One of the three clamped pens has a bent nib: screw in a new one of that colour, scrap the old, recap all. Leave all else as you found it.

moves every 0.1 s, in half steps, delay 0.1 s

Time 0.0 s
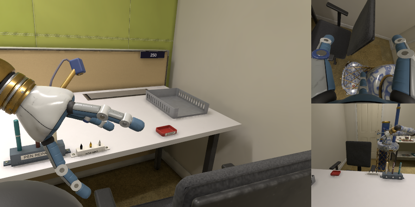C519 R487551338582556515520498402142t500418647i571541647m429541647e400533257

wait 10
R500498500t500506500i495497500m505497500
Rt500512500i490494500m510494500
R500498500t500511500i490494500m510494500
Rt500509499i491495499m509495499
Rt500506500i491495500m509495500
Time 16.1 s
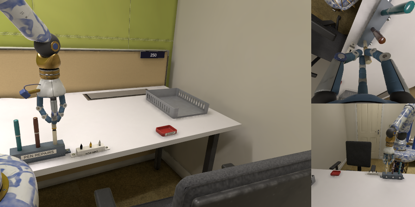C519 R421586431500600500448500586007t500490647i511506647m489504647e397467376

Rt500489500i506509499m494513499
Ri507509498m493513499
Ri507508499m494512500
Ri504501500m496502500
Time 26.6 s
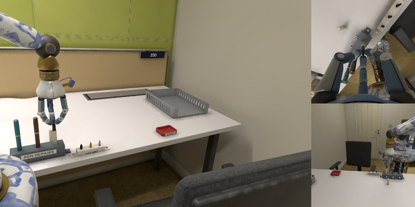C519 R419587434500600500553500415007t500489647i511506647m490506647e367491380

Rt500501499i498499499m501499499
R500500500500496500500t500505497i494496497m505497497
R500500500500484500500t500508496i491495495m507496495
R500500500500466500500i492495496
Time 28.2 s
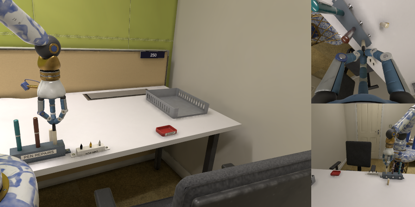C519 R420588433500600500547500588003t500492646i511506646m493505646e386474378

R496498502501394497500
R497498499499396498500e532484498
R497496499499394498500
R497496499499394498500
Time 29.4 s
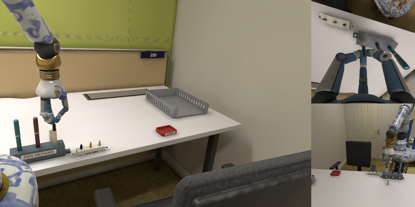C519 R419588434500600500407500463002t500492646i510506646m494504645e408465377

R504496498499408498500
R504498498499426498500t500506497i494495496m506495496
R504498500501452497500t500502499i498498499m502499499
R504498500499478498500t500499500i501500500m500501500
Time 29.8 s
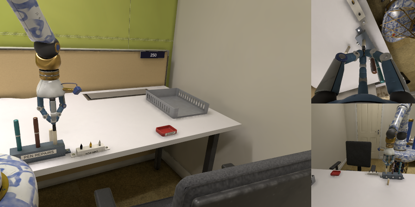C519 R419588433500600500457500410002t500492646i509507646m493503645e414465377

R504498498500490500500t500498500m499500500e515500499
R502500499500500500500t500498500i502500499m499500499e515500499
R502500499500528500500t500497500i503500500m499500499
R502502499501560502500t500497500i503501500m499501499
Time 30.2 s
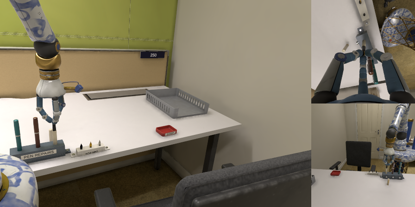C519 R419587433500600500463500407007t500490646i511508646m490505647e416464377

R502502499499588503500m499500499
R500500500499602503500i499500500
R498500501501606502500i498499500
R499500498501606502500t500499500e467504500
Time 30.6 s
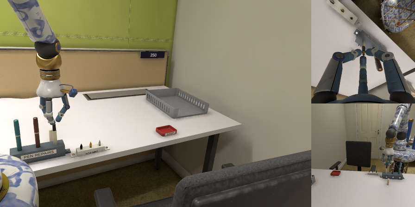C519 R419587434500600500412500453011t500487646i513508646m489506645e412465377

R499500498499608503500t500498500i500499500m499501500
R500500500499608503500i501500500m498502501
R500500500501608502500
R500500500501608502500e467508500
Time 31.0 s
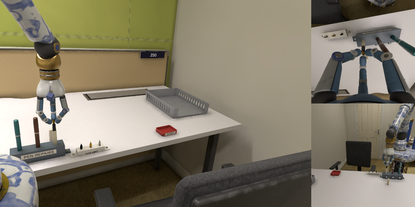C519 R419587433500600500403500523012t500486646i512507646m488506645e407466377

R500500500499608503500t500499501i501500501
R500500500499608503500
R499500498501608502500e464512499
R499500498501608502500
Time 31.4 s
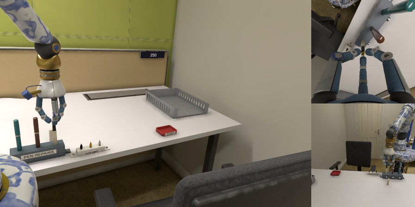C519 R419587434500600499451500587014t500484647i513508647m487507646e400468378

R499500498499608503500
R500500500499606503500e461516503
R500500500501608502500
R500500500500608500500
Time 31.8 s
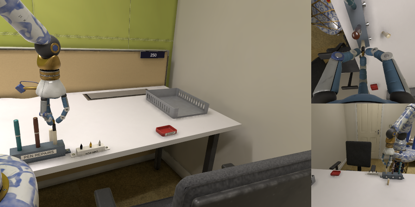C519 R419587433500600499531501595014t500484647i513508647m487507646e392471378

R501500497498608501500
R500500500501608502500e460526504
R500500500501606502500
R499500498501606502500
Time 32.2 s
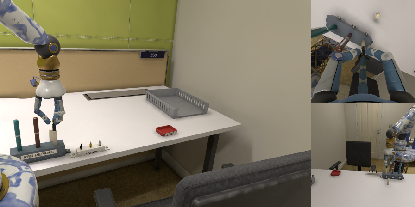C519 R419587434500600500595500532014t500484647i513508647m487507646e381477379

R501502497500606500500
R499502498498608501500e461536505
R500500500499608503500
R500500500501604502500t500504500i497498500m502499501
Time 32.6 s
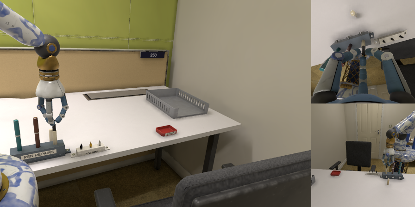C519 R419587433500600500592500461014t500484647i513508647m487507646e375482379

R502500499500594500500t500506500i495497500m503498501e470532503
R500500500500576500500t500506499m504498500
R500500500500544500500t500501499i494497499m505497499
Ri499500499m505497499
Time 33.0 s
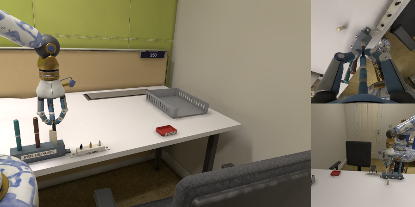C519 R419587434500600500546500411008t500488647i511506648m489506647e369488380

Rm505497500
Rt500504498i495497497m502499498
R500500500500496500500t500508497i490494495m505497496
R500500500500484500500i489494495m506496495
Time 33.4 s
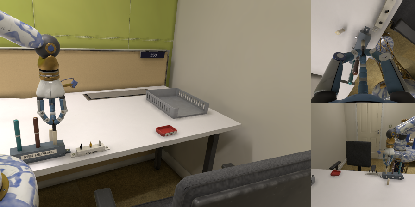C519 R419587433500600500540500408005t500488647i510505647m493505647e369489380

R499498498500466500500i491494495
R499498498500434500500t500507497i491494495
R500498500499406498500t500508496i490493494m507495495e523474498
R500498500499394498500t500509496i489493493m508494495
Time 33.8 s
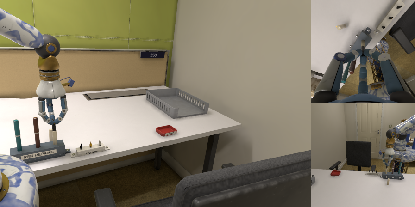C519 R420587433500600500564500423004t500489647i509505647m493505646e371486380

R498498501500388500500i488492493
R500498500500388500500e535468494
R497498499500390500500
R497496499499392498500m508493494
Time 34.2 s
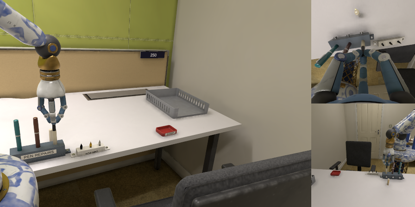C519 R420587434500600500600500495003t500490647i508505647m493505646e378479379

R500496500502390499500e538472495
R500498500502390499500
R499498498499390498500
R499496498499390498500
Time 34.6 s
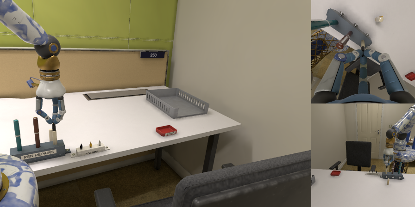C519 R419587434500600500563500577003t500490646i508505647m492505646e389472378

R500496500499388498500t500508496i490491493m509492494e538482495
R502498499499390498500
R500496500501390497500
R502496499501392497500
